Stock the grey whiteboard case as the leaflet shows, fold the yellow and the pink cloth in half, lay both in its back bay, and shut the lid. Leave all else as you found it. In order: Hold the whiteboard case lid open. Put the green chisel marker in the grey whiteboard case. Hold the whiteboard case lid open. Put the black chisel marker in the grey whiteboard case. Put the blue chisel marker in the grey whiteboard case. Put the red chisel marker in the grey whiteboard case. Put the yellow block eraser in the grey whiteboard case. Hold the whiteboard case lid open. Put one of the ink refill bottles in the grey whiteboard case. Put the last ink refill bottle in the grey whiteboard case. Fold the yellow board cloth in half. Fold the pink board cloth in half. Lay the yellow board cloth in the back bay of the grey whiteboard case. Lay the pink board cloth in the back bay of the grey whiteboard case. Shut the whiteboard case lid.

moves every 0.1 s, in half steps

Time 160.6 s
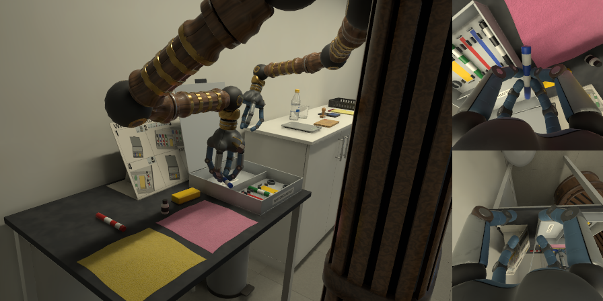C517 R530596658474591469513471405069t500456679i545500679m500544679r456500678e613505601 L506614529495600504468502405022t500520678i521497679m501478679r482503677e447538442

L582502514503464499500
L581510516504464500500
L578522514504464500500t501491495m495506497r507494496e562534532
L570544511504468500500e560534524
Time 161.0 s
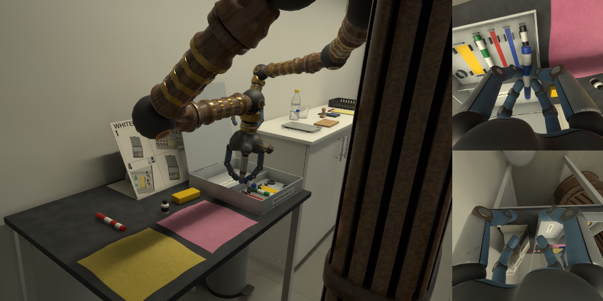C517 R530596658474591469513471405069t500456679i545500679m500544679r456500678e613505601 L524616532494600504496504400022t500520678i521497679m501478679r482503677e461547449

L558562509505474499500e556534515
L535560504503484499500e539528505
L512546500503494499500e521516501
L501524498
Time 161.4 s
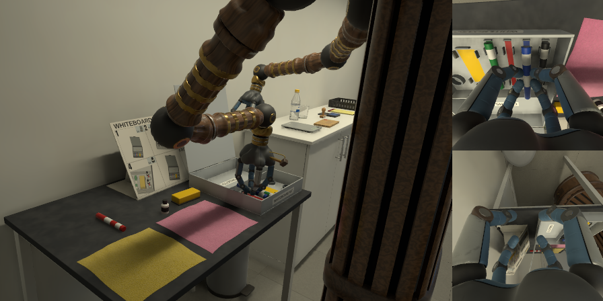C517 R530596658474591469513471405069t500456679i545500679m500544679r456500678e613505601 L532629534493600505509505401022t500519678i521497679m501478679r482502677e470553451

L499508497
hold
hold
L499502497
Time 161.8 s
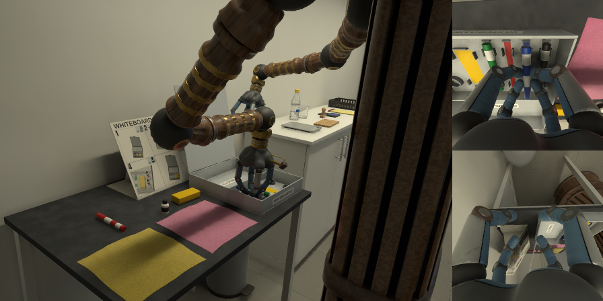C517 R530596658474591469513471405069t500456679i545500679m500544679r456500678e613505601 L532630534494600505509506401022t500519678i521497679m501478679r482502677e470553450

L498506499500502500500
L500512500r506494497
L501516498500502500500
L502514497
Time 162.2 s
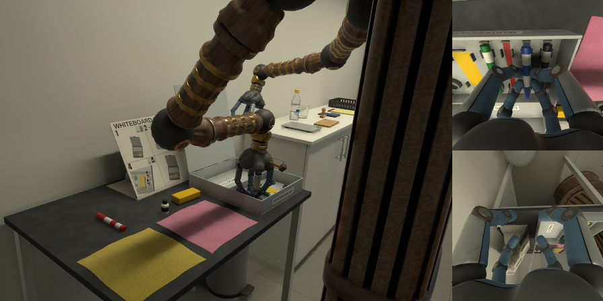C517 R530596658474591469513471405069t500456679i545500679m500544679r456500678e613505601 L532633534494600505508506400022t500519678i521497679m501478679r482502677e470553450

L503508495501500498500
L503506495498500496500
L500506496494500494500
L499506497493500491500
